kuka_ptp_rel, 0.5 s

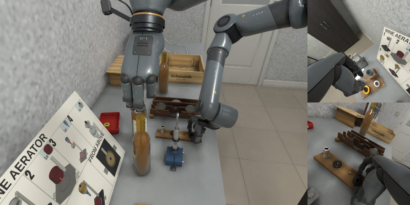R joints 52 51 -92 102 -145 91 -8, 414 -231 12, 27 1 -96, 3 -100 0, 20, tips 18 21 108, 26 71 109, 6 44 75, -13 41 67. L joints 117 34 -108 84 109 -91 144, 615 60 375, -2 -17 -98, -13 -98 17, 11, tips 16 -32 123, 25 -60 125, 6 -60 124, -14 -43 56. Torso joints 788. Camera 586 443 616, -1 -84 -54, -100 1 1

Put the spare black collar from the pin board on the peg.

R: GRIP(9.9)
R: SET_thumb({thumb_x -0.9, thumb_y 3.0, thumb_z 0.1})
R: SET_index({index_x -1.7, index_y -7.6, index_z 0.0})
L: GRIP(0.0)
